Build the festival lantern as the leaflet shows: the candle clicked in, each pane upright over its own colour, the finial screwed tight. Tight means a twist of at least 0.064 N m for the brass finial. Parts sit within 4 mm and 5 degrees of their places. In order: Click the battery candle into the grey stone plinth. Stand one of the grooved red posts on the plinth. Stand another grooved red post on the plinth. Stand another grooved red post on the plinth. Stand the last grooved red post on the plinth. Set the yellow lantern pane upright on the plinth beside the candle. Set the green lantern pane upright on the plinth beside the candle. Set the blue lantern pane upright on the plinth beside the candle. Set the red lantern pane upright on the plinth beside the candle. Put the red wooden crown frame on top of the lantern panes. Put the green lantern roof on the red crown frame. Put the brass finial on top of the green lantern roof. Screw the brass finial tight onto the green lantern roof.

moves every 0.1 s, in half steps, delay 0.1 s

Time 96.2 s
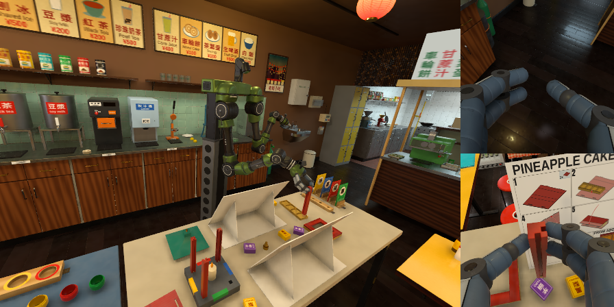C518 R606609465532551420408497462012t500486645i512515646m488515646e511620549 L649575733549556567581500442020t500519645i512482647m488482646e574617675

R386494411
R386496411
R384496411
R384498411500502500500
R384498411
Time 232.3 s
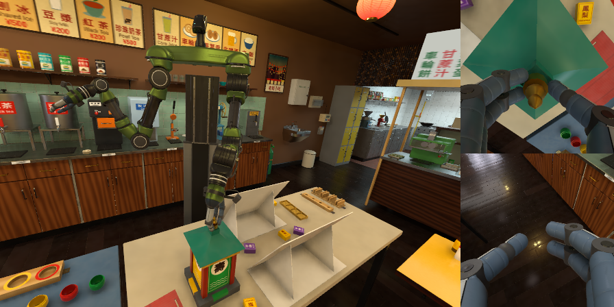C518 R285535497418556491489500599020t500481646i512518646m488518646e371577535 L494608391500600500468500405020t500519646i512482647m488481647e507567493

L503498503500506500500i500506498m500507498
L501498504500536500500i500507498m500508498
L501498504500570500500
L501498504500598500500
L503498503500608500500t500491497
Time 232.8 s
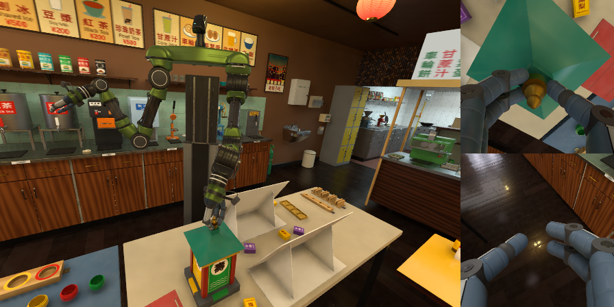C518 R285535497418556491489500599020t500481646i512518646m488518646e371577535 L494608391501600500447501415018t500517645i512482646m488482647e507566492

L503498503499612502500t500490496i500507497m500509497
L502498501499614502500t500489496i500508497m500510497
L501498502501614502500t500488495i500509496m500511496
L501498504501614502500i500509497
L503498503501614502500
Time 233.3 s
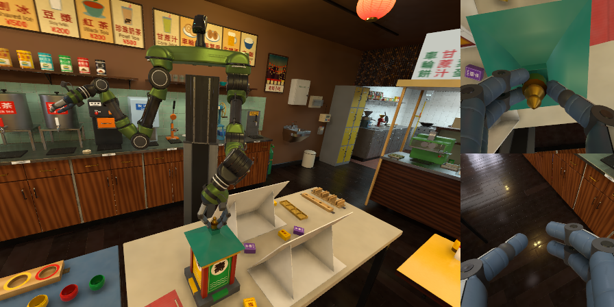C518 R285535497418556491489500599020t500481646i512518646m488518646e371577535 L494609392501600500402501479017t500517645i512483646m488482646e511559483

L503498503501614502500m500510497
L503496503501614502500
L501496504501606502500t500491497i500506498m500508498
L502496506502576499500t500497499i500502499m500503499
Lt500501500i500499500m500499500
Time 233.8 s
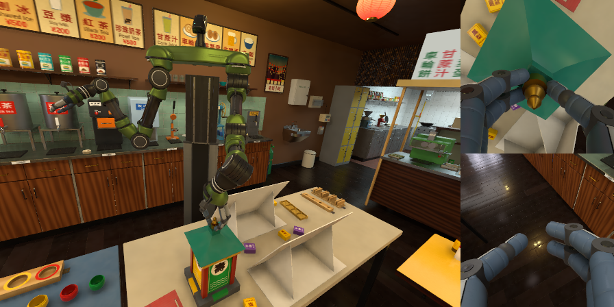C518 R285535497418556491489500599020t500481646i512518646m488518646e371577535 L494609392500600499417500555018t500517645i512483646m488482646e510545470

Lt500502500i500498500m500498500
L503498503500498500500t500503500i500497500m500497500
L503498503500464500500t500504500i500496500m500496500
L502498501498428501500t500505500i500496500m500495500
L502500501498402501500t500504500i500496500m500497500
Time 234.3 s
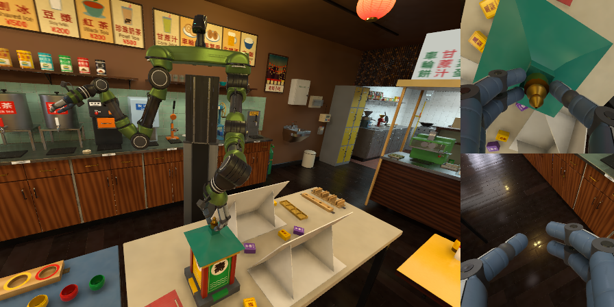C518 R285535497418556491489500599020t500481646i512518646m488518646e371577535 L494608392501600500417501556026t500522645i512479646m488478647e509541467

L501498502499392502500
L501498504501388502500
L501498504501388502500
L501498502499388502500
L501498502498388501500
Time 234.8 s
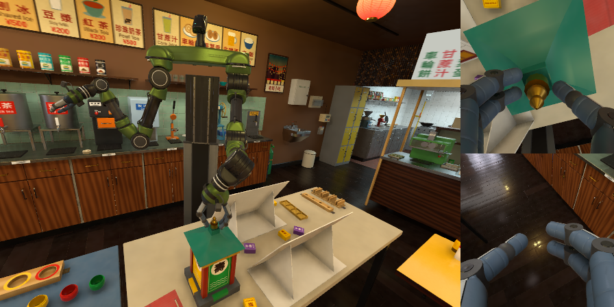C518 R285535497418556491489500599020t500481646i512518646m488518646e371577535 L494608392501600501402501482032t500525645i512476646m488476647e511556480

L501498502498388501500
L501498502498388501500
L502498501498388501500
L501498502498394501500
L502498499498422501500
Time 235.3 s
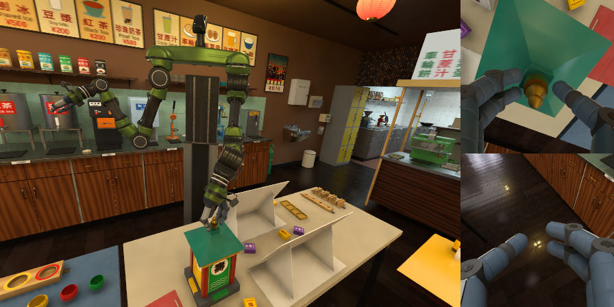C518 R285535497418556491489500599020t500481646i512518646m488518646e371577535 L494608391500600501445501417032t500525645i512476646m488476647e509565491

hold
hold
Lt500496500i500503500m500504500
Li500504500m500505500
Lt500495500m500505500
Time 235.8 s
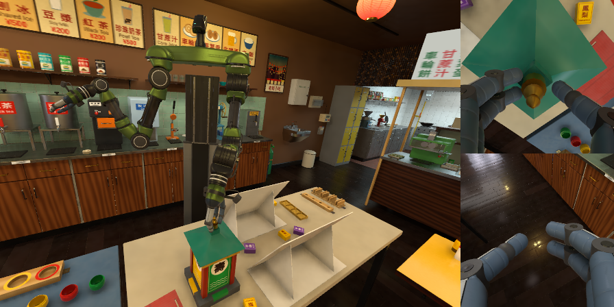C518 R285535497418556491489500599020t500481646i512518646m488518646e371577535 L494608391500600500468500405029t500524645i512477646m488478647e507567493

Lt500495500i500504500m500505500
Lt500496500i500504501m500500499
Lt500496500m500499499
Lt500501500i500504500m500499500
Lt500498499i500502499m500503499
Lt500493498i500506498m500507499
Lt500490497i500507498m500508498
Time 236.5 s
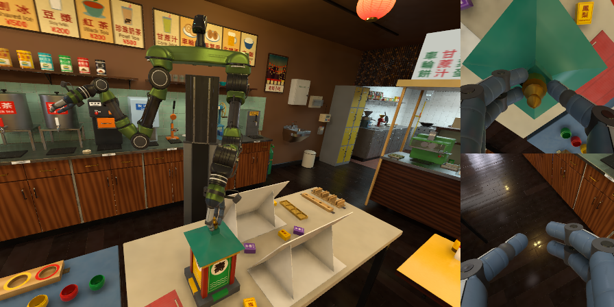C518 R285535497418556491489500599020t500481646i512518646m488518646e371577535 L494608391500600500468500405020t500518645i512482647m488480646e507567493

L501498504500506500500t500493498i500506498m500506499
L501498504500536500500t500492497i500506498m500507498
L501500504500570500500
L501500504500598500500m500506498
L501498504500608500500
L501498504499612502500i500507497m500507498
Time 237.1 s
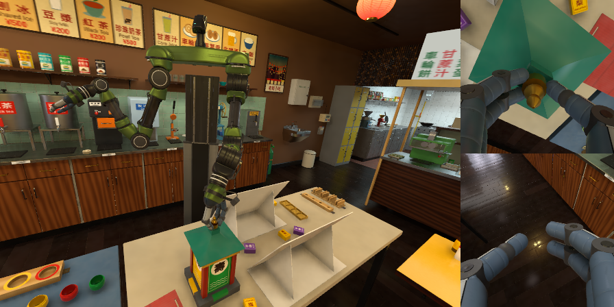C518 R285535497418556491489500599020t500481646i512518646m488518646e371577535 L494608391501600500441501420018t500517645i512483647m488481646e508565491

L502498501499612502500t500491497i500508497
L501498502501614502500t500489496i500509497m500508497
L501498504501614502500m500509497
L503498503501614502500
L503498503501612502500
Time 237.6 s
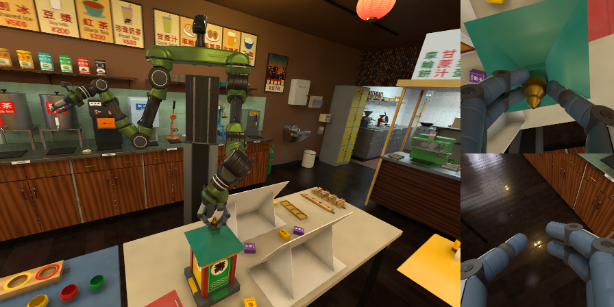C518 R285535497418556491489500599020t500481646i512518646m488518646e371577535 L494608392501600500401501488018t500517645i512483646m488481646e511557480

L503498503501612502500
L501498504500606500500
L502496506500578500500t500492497i500506498m500505498
hold
hold
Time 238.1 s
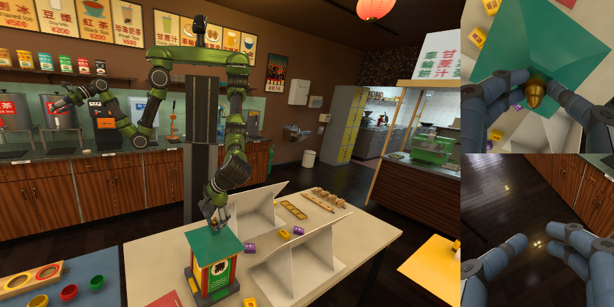C518 R285535497418556491489500599020t500481646i512518646m488518646e371577535 L494608392500600499419501559018t500517645i512483646m488481646e510542468

hold
hold
hold
hold
L501500502t500496499i500503499m500503499
Lt500501500i500501500m500501500
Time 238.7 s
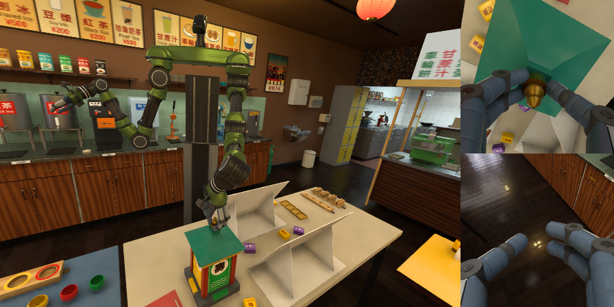C518 R285535497418556491489500599020t500481646i512518646m488518646e371577535 L494608392500600500424500565018t500517645i512483646m488481646e509541467

L501500502t500502500i500499500m500499500
L501500502500492500500t500503500i500497500m500497500
L501500502500462500500t500503500i500496500m500496500
L501500502500428500500t500505500i500495500m500495500
L502500501500402500500i500496500m500497500
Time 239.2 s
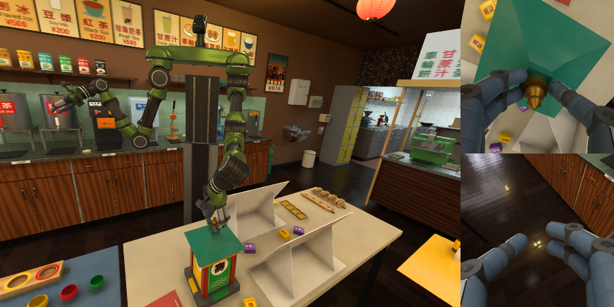C518 R285535497418556491489500599020t500481646i512518646m488518646e371577535 L494609392500600500420501560024t500521645i512480646m488478646e509542467

L503498503501392502500t500503500i500497500m500499500
L501498504499388502500t500502500
L501498504499386502500
L501498502498386501500
L501498502498386501500
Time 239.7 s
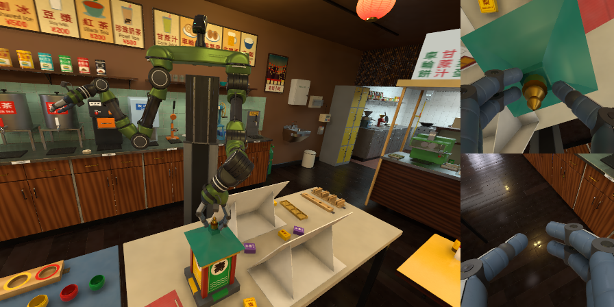C518 R285535497418556491489500599020t500481646i512518646m488518646e371577535 L494609391501600500401501490033t500525645i512476647m488475646e511556480

L501498502498388501500
L501498502498388501500
L501498502498388501500
L502498501498392501500
L502498501498422501500
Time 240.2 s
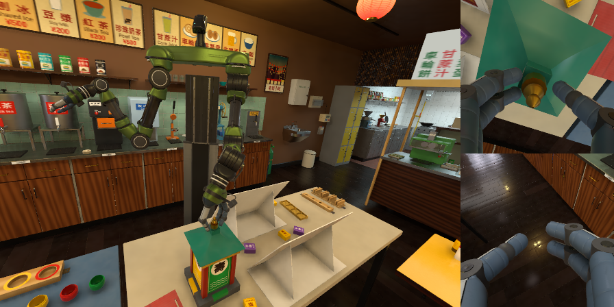C518 R285535497418556491489500599020t500481646i512518646m488518646e371577535 L494609391501600501439501421033t500526645i512476647m488476646e508565491

hold
hold
Lt500496500i500504500m500503500
Li500505500m500504500
Lt500496500
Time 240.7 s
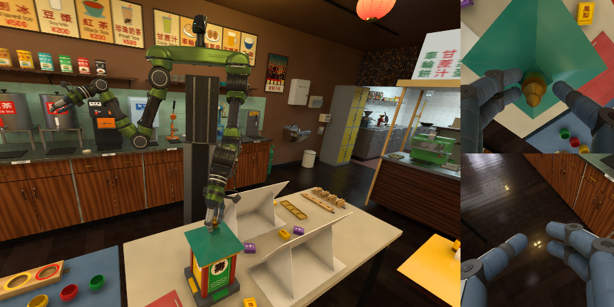C518 R285535497418556491489500599020t500481646i512518646m488518646e371577535 L494609391500600500470500405032t500525645i512476647m488476646e506567493

Lt500496500i500505500m500504500
Lt500496500i500505500m500504500
Lt500496500i500500499m500504500
Lt500496500i500499499m500504500
Lt500499500i500502499m500499500
Lt500496498i500507499m500503499
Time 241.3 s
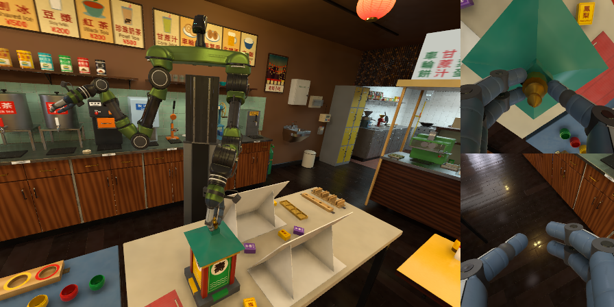C518 R285535497418556491489500599020t500481646i512518646m488518646e371577535 L494609391500600500469500405020t500518646i512480646m488482647e506567493

Lt500492497i500511498m500507498
L501498502498506501500t500490496i500511497m500509497
L501500502500536500500
L501500502500570500500
L501498502500598500500
L502498501501610502500t500490496
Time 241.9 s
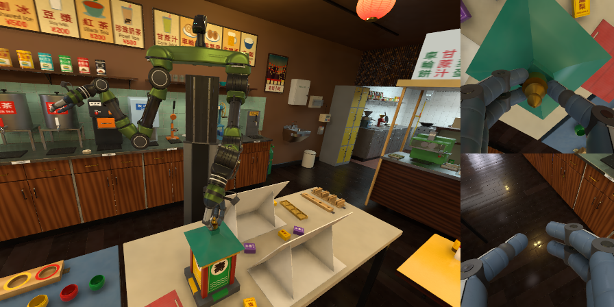C518 R285535497418556491489500599020t500481646i512518646m488518646e371577535 L494609391501600500448501415018t500517645i512482647m488483646e507566492

L501498502499614502500t500489496i500510497m500508498
L502498501499614502500i500511496m500509497
L501498504499614502500
L501498504501614502500
L501498504501614502500
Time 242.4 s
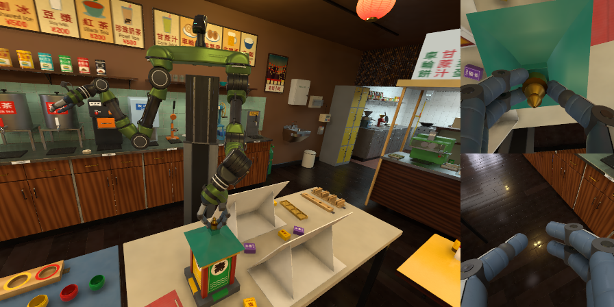C518 R285535497418556491489500599020t500481646i512518646m488518646e371577535 L494609392501600500402501479017t500517645i512482646m488483646e510559483

L503498503500614500500
L503498503500614500500
L501498504502608499500t500491497i500508498m500507498
L501498504502578501500t500497499i500503499m500502499
Lt500501500i500499500m500499500
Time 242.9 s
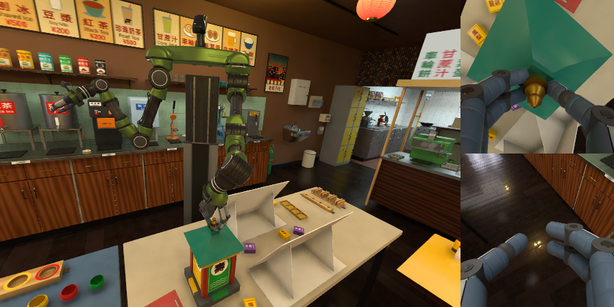C518 R285535497418556491489500599020t500481646i512518646m488518646e371577535 L494609392500600499417501555018t500517645i512482646m488483646e510545470

L501498504502514499500t500502500i500498500m500498500
L503498503499496498500t500503500i500497500m500497500
L503498503499464498500t500504500i500496500m500496500
L503498503500428500500t500505500i500495500m500494500
L501498504500402500500m500496500
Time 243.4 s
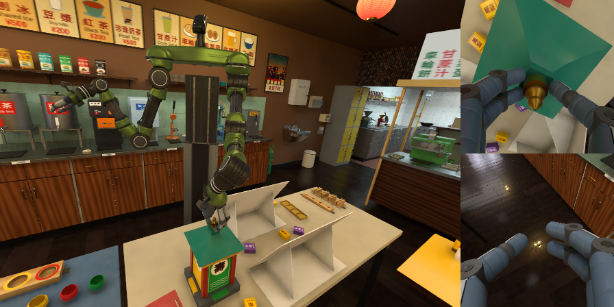C518 R285535497418556491489500599020t500481646i512518646m488518646e371577535 L494609391501600500417501556026t500522645i512478647m488479646e509542467

L501498504501390502500
L501498504499388502500
L502498501499388502500t500501500
L501500502498388501500
L501498502500386500500
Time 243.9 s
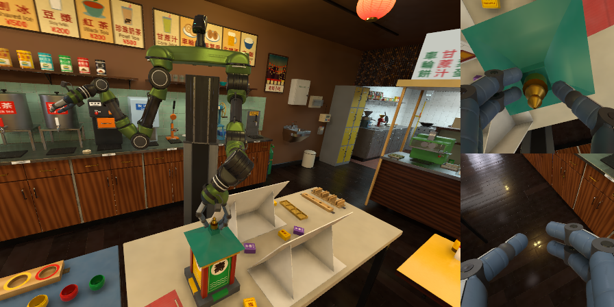C518 R285535497418556491489500599020t500481646i512518646m488518646e371577535 L494609391500600500402500482032t500525645i512475647m488476646e511556480

L501500502498386501500
L502498501498386501500
L501498502498388501500
L501498502498394501500
L500498500498424501500
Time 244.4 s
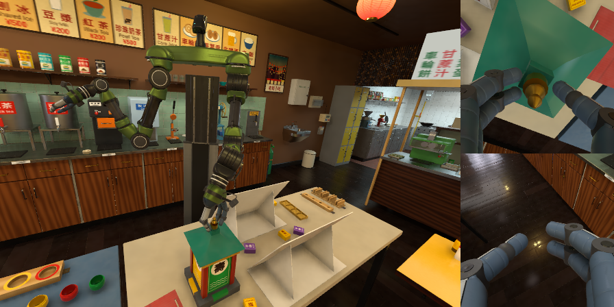C518 R285535497418556491489500599020t500481646i512518646m488518646e371577535 L494609391500600501446501416033t500526645i512475647m488476646e508565491

hold
hold
Lt500497500i500504500m500503500
L503498503t500496500i500505500m500504500
Lt500496500i500505500
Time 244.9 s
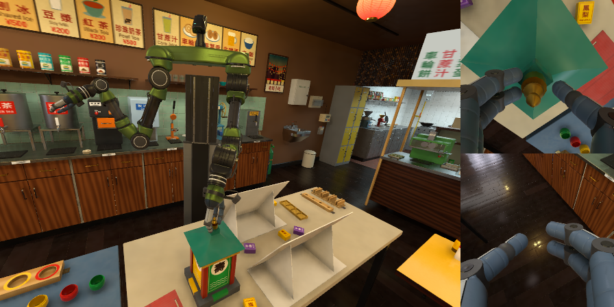C518 R285535497418556491489500599020t500481646i512518646m488518646e371577535 L494609391500600500469500405030t500524645i512477647m488477646e506567493

Lt500496500i500505500m500504500
Lt500496501i500505500m500504501
Lt500496501i500501500m500504501
Lt500498500m500505500
Lt500501499m500503499
Lt500494498i500507498m500504498
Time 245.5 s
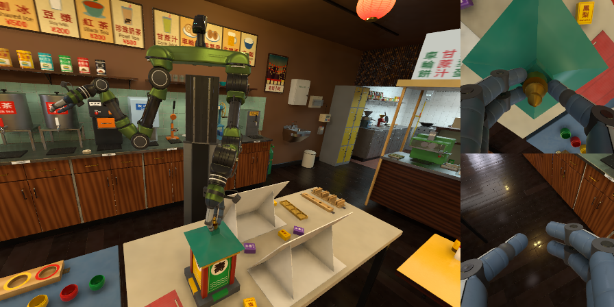C518 R285535497418556491489500599020t500481646i512518646m488518646e371577535 L494609391500600500469500405021t500520646i512480647m488482647e506567493

Lt500490496i500509497m500506497
L502500501500504500500t500490497m500506498
L501498502500536500500t500490497i500509497m500507498
L501498504500570500500t500491497
L501498504500598500500
L502498501499608502500
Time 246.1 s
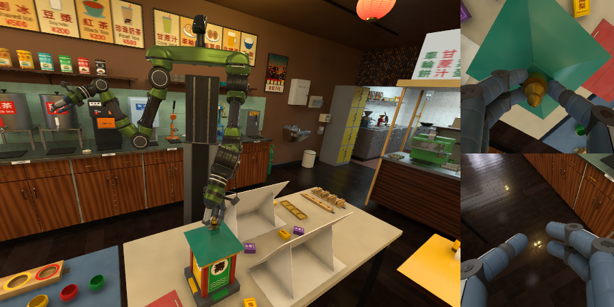C518 R285535497418556491489500599020t500481646i512518646m488518646e371577535 L494609391501600500448501415018t500518645i512482647m488483646e507566492

L501498502499612502500t500490496i500510497m500508497
L501498502499614502500t500488496i500511497m500509497
L501498504501614502500i500512496m500510496
L501498504501614502500m500510497
L503498503501614502500
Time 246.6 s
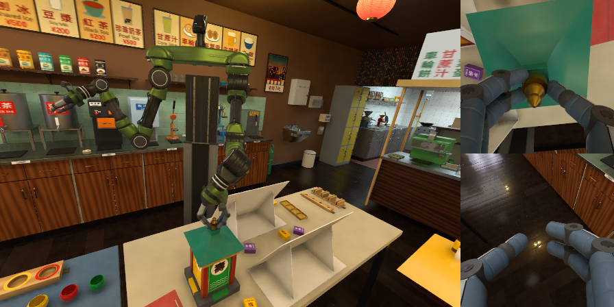C518 R285535497418556491489500599020t500481646i512518646m488518646e371577535 L494609392501600500402501479018t500517645i512482647m488483646e510559483

L503498503501614502500
L501498504500614500500
L501498504500608500500
L501498504502578499500
hold
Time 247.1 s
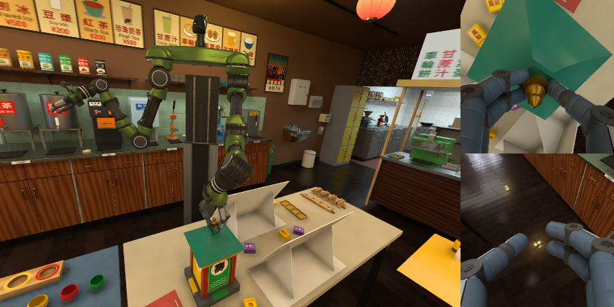C518 R285535497418556491489500599020t500481646i512518646m488518646e371577535 L494609392500600499417501555018t500518645i512482647m488483646e510545470

L501498504502516499500
hold
hold
hold
L501498504t500494498i500505499m500505499
Lt500501500i500501500m500501500
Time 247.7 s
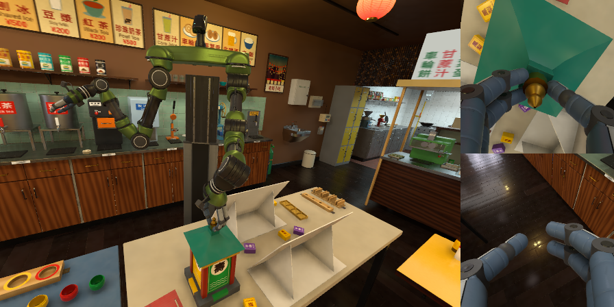C518 R285535497418556491489500599020t500481646i512518646m488518646e371577535 L494609392500600500424500565018t500518645i512482647m488484646e509540466

L499498504500498500500t500502500i500499500m500499500
L499498504500492500500t500502500i500497500m500497500
L501498504500462500500t500503500i500496500m500496500
L501498504498428501500t500505500i500494500m500494500
L503500503498402501500i500496499m500494499
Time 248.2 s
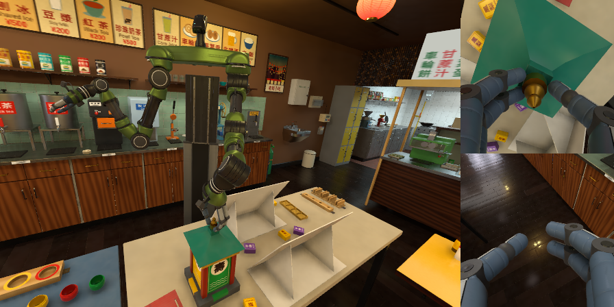C518 R285535497418556491489500599020t500481646i512518646m488518646e371577535 L494609392501600500417501556025t500521645i512479647m488480647e509541467

L501498504499392502500t500503500m500496500
L503498503499388502500i500499500
L502498501501388502500
L501498502501388502500
L501498502498388501500m500501500
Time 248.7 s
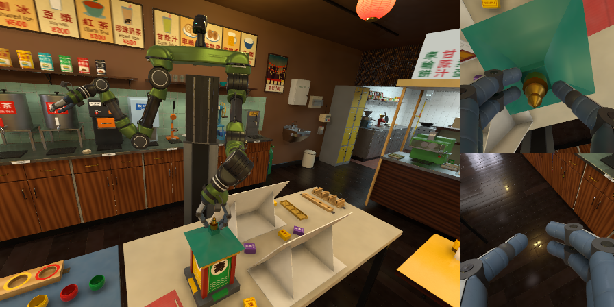C518 R285535497418556491489500599020t500481646i512518646m488518646e371577535 L494609392501600500402501482033t500525645i512475647m488475647e511557480

L501500502498388501500
L501498502498388501500
L501498502498388501500
L501498502498394501500
L502498499498424501500
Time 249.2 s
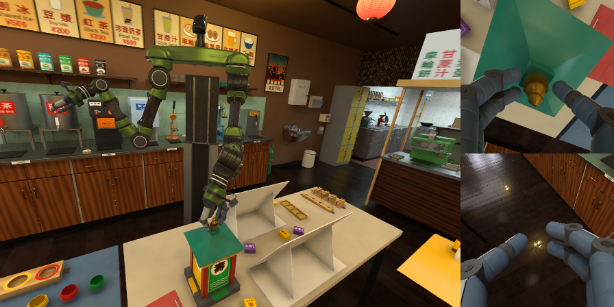C518 R285535497418556491489500599020t500481646i512518646m488518646e371577535 L494609392500600501445501416033t500525645i512475647m488476647e508565491

L500498500498458501500
hold
Lt500496500i500505500m500505500
L503500503t500495500
Lt500495500i500505500m500506500
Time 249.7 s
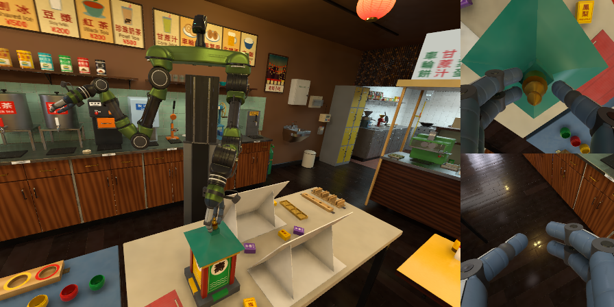C518 R285535497418556491489500599020t500481646i512518646m488518646e371577535 L494609391500600500469500405029t500523645i512477647m488478647e506567493

Lt500495500i500505500m500506500
Lt500495500i500505500m500506500
Lt500499500i500501500m500506500
Lt500497499i500503499m500502499
Lt500492497i500507498m500505498
Lt500488495i500510496m500508496
Lt500491496i500508497m500507497
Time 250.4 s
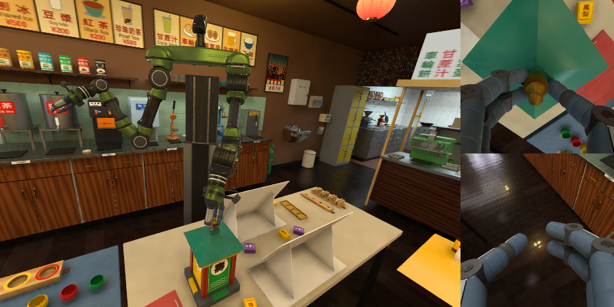C518 R285535497418556491489500599020t500481646i512518646m488518646e371577535 L494609391500600500468500405019t500518645i512481647m488484647e506567493

L501498502500506500500t500491497
L501498504500536500500i500508498
L501498504500570500500m500507498
L501498504500598500500t500490497i500509497
L502498501500608500500
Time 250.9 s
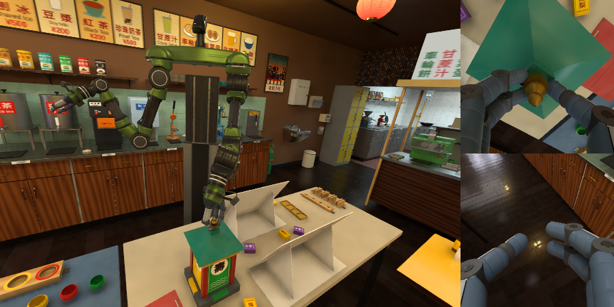C518 R285535497418556491489500599020t500481646i512518646m488518646e371577535 L494609392501600500447501415018t500518645i512482647m488485646e507566492

L501498502499612502500t500489496i500510497m500508497
L502496501499614502500t500488496i500511497m500509497
L501496502499614502500i500511496
L501498502501614502500
L501498504501614502500
